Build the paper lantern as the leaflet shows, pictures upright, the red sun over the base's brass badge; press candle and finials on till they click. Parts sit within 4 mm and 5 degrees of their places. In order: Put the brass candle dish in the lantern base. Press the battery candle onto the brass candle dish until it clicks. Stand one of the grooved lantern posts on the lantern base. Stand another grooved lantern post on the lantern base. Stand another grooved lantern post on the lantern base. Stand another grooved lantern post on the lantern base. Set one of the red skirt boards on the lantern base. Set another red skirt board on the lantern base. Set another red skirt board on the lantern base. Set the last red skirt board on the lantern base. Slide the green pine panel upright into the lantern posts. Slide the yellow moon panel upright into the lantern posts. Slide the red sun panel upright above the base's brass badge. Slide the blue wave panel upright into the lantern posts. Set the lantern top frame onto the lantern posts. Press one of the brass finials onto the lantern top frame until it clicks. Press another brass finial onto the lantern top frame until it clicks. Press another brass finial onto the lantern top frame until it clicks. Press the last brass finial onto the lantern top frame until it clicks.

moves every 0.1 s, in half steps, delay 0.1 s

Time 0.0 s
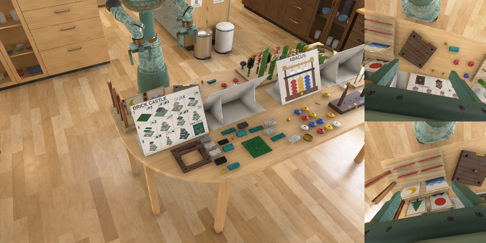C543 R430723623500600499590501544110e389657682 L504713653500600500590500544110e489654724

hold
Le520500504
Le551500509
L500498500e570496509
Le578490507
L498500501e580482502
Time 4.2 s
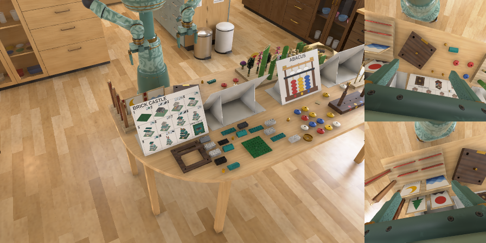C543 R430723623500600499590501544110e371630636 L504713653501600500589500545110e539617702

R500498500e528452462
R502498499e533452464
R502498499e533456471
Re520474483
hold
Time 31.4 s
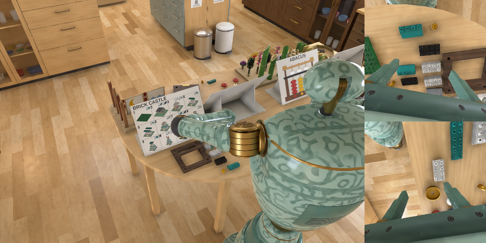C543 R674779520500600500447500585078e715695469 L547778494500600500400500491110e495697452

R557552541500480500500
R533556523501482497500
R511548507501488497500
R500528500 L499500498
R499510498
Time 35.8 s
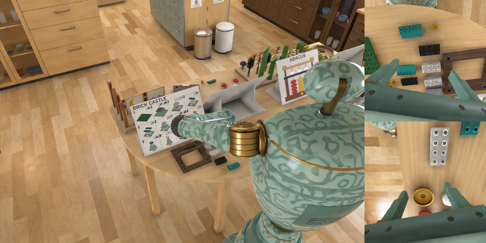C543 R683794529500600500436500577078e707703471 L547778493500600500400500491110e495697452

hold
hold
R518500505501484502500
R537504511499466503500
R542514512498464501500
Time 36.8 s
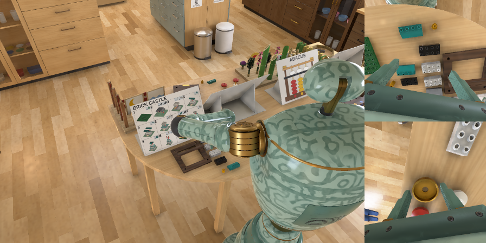C543 R691801531499600500419499558055e701707472 L547778493500600500400500491110e495697452

R500504500500500500490
R500504500500500500490
R500504500502500499490
hold
hold
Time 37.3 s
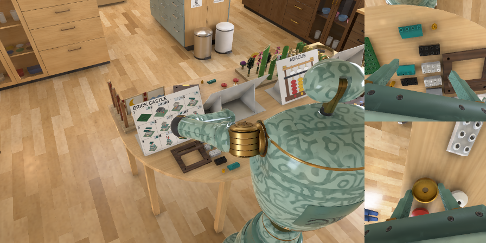C543 R691801531499600500418499558055e701707471 L547778493500600500400500491110e495697452

hold
hold
R500472500 L500470500
R501438502 L500440500
R503408501 L499416498
R499394498 L497404499
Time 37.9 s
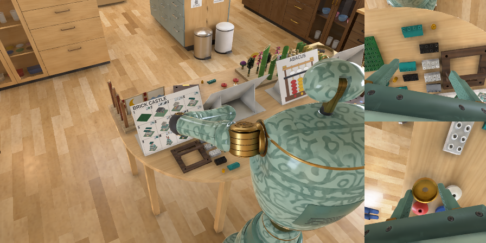C543 R691790532499600501418499558055e709701470 L547767493500600500400500491110e492692452

R492390496e549442495 L497398499
R484392490498498501500e541442497 L497398499
R472394479498488501500 L497396499
R461400468497476499500 L497394499
R451406463497472499500 L497394499
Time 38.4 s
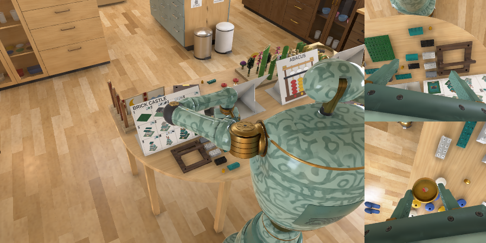C543 R685762528499600501413499550055e720687468 L547739493500600500400500491110e487677453

R445410459498472501500 L498396501
R442414457498472501500 L500400500
R442414457500470500500 L499404498501500502500
R442414457499470498500 L497424499
R442414456497472499500 L499446498
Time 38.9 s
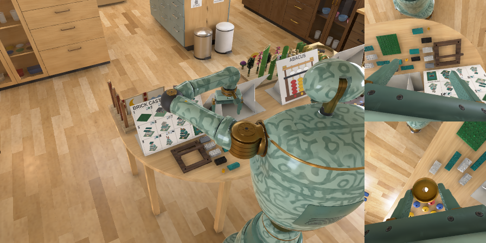C543 R670739517500600501403500525055e723678468 L547714493500600501400500491110e486662453

R442412456498472501500 L500470500
R444414457498470501500
R444414457499470498500
R445420459499472498500
R455432464500478500500
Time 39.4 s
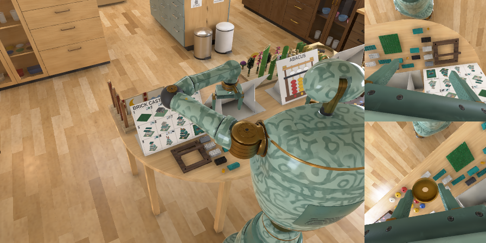C543 R655717506500600500400500498055e719667473 L547710493500600500400500491110e487659453

R469452474498486501500
R485474486498492501500
hold
hold
hold
hold
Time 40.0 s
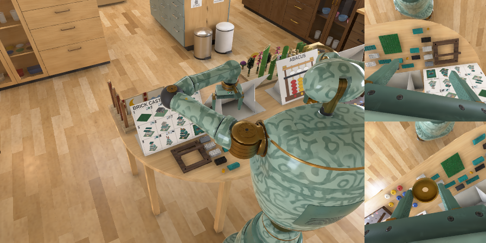C543 R651711503500600499400500492055e717663475 L547710493500600500400500491110e487659453

B500502499
B499505497
R497498499 B499508496
B499511495
B498513493
B497516492
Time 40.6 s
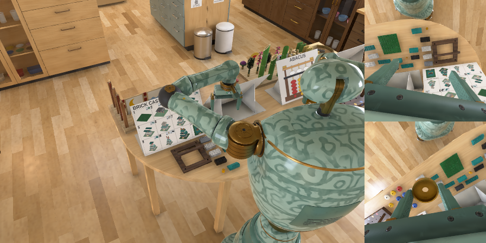C543 R648711501500600499400500493055e713663472 L544710493500600500400500492110e483659454

B497519491
B497521489
B497523488
B497526487
B496528486
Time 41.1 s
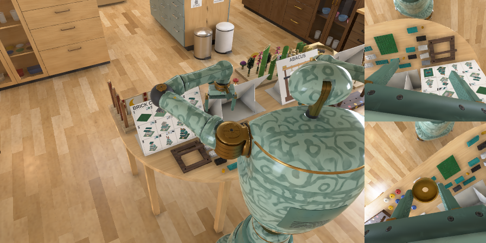C543 R641711497500600499400500497055e705663465 L536710493500600500400500497110e474659456

B496531484
B496533483
B495535482
B495537481
B495539480
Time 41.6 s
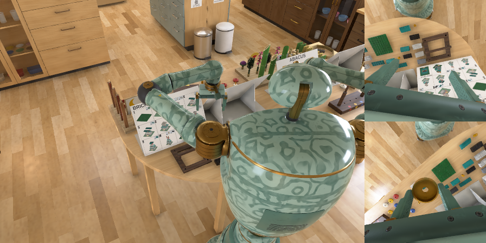C543 R630711491500600499400500503055e691663455 L526710494500600500400500503110e460659461

B494541480
B494543479
B494545477
B494547476
B494549476
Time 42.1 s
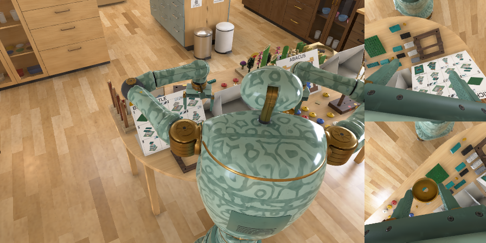C543 R615711484500600500401500511055e672663443 L511710495500600501401500511110e442659469

B494551474
B493551474
B493553473
B493554473
B493554473
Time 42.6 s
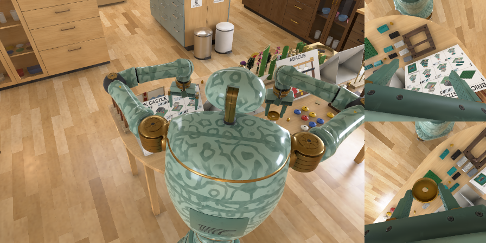C543 R596711478499600500402499521055e648663431 L493710499500600501402500520110e422659479

B493555472
B493557471
B493557471
B493557471
B493557471
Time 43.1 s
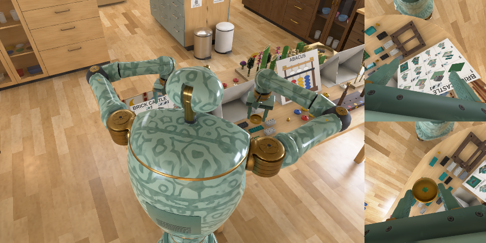C543 R572711473500600500405500532055e621663421 L472710506500600501405500532110e402659493

B493559470
B493558471
R498498501499500498500 B493558471
B493558471
R502500499 B493559470
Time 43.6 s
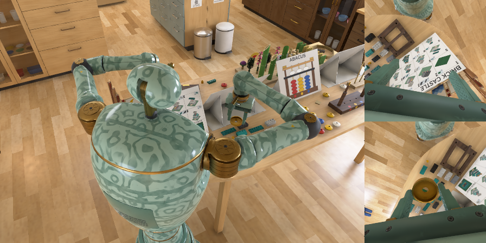C543 R551711471500600500409500542055e592663414 L456710513500600501409500541110e382659510

B493558470
B493557471
B492557472
B493556472
B493555472
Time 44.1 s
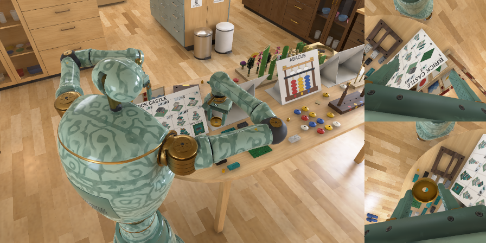C543 R529711471500600499414500551055e563663410 L439710524500600501414500551110e365659528

B493554472
B493554473
B494552474
B494551474
B494548475
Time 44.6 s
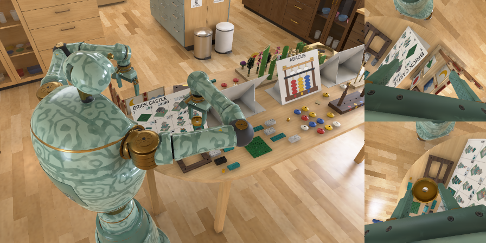C543 R508711473500600499420500560055e536663409 L424710535500600501420500559110e351659546

B494548476
B494546477
B494544478
B494542479
B494541479
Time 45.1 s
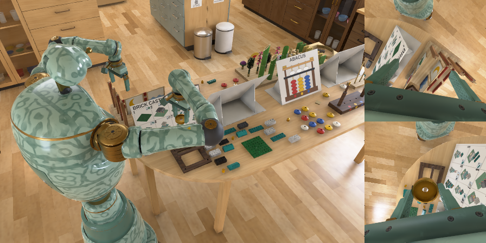C543 R490711476500600499425500567055e513663410 L412710546500600500425500566110e341659563

B495539480
B495537482
B495534483
B496531484
B496529485
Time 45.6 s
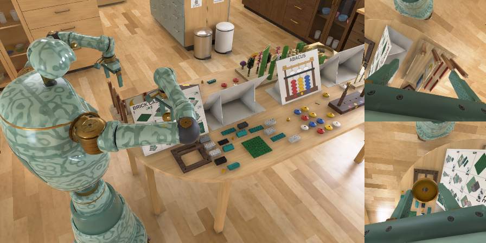C543 R476711480500600499430500572055e495663412 L403710555500600500430500571110e333659577

B496527486
B497525488
B497522489
B497519490
B498517491
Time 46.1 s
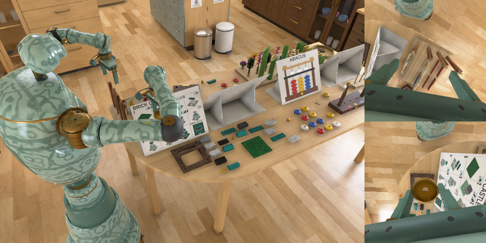C543 R467711484500600499434500575055e483663415 L397710562500600500434500575110e329659586

B498515493
B498512494
B499509495
B499506497
B499503498
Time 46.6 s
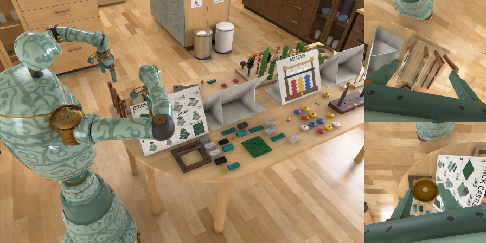C543 R463711485500600499436500577055e478663416 L395710565500600500435500576110e327659591

B500502499
B500503498
B500505496
B499508494
B499511492
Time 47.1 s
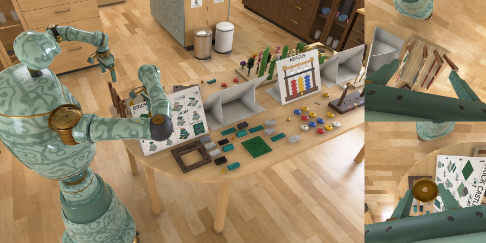C543 R462711486500600499436500577055e475663416 L394710566500600500436500577110e327659593

B499515489
B499518486
B499521484
B498524482
B498527479
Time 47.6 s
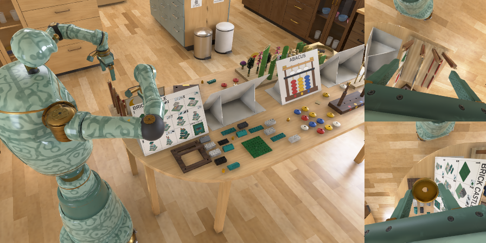C543 R456711487500600500440500580055e466663417 L393710571500600501440500580110e327659602

B498529477
B498532475
B498536473
B498538472
B498541470
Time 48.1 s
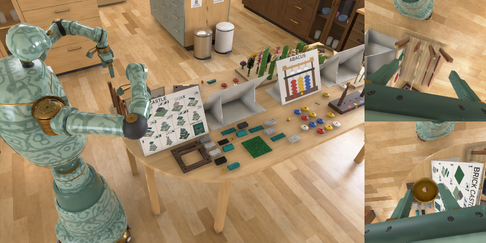C543 R447711490500600500448500585055e449663420 L391710579500600501448500585110e329659617

B498542468
B498544466
B498547464
B497549463
B497551462
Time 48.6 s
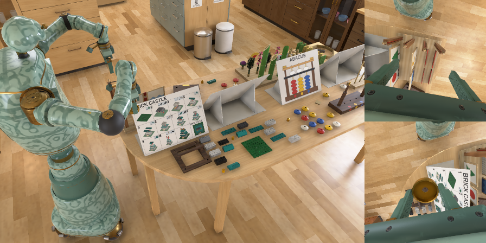C543 R434711496500600500459500591055e426663426 L390710591500600500459500591110e333659637

B498553460
B498553459
B497554458
B497556457
B498557457
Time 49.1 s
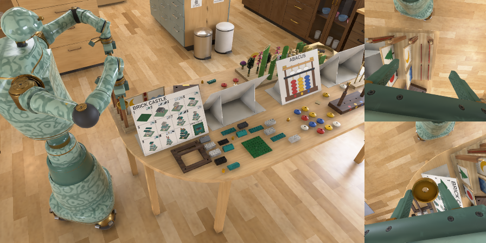C543 R419711505500600500474500597055e401663437 L391710606500600500473500596110e342659660

B498558456
B497559455
B497559456
B498560455
B498561454
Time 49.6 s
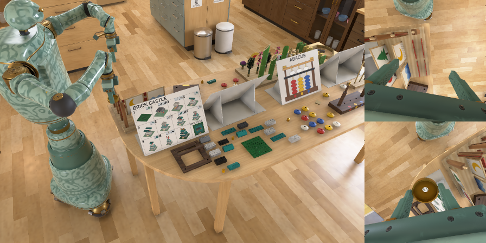C543 R405711517500600500490500600055e376663454 L394710622500600500490500599110e355659684

B497559455
B497560454
B498560454
B498560455
B498559456
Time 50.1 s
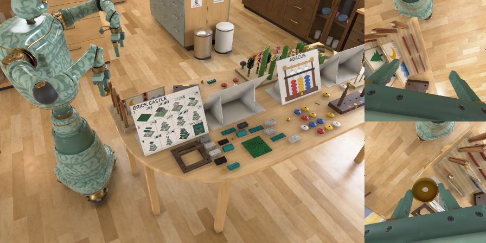C543 R393711532500600500508500600055e353663475 L400710637501600500507500600110e372659705

B498557457
B497556457
B497555458
B498554459
B498552461
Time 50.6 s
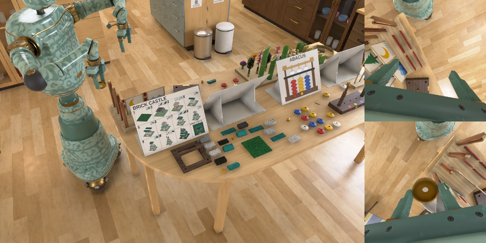C543 R384711548500600500524500597055e336663497 L408710650501600500523500597110e391659721

B497551461
B497549463
B498546465
B498545466
B498543468
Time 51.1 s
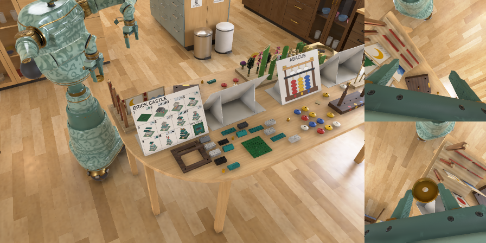C543 R379711563500600500537500593055e324663519 L417710661501600500536500593110e409659733

B498541469
B498538471
B498535473
B498533475
B498530477
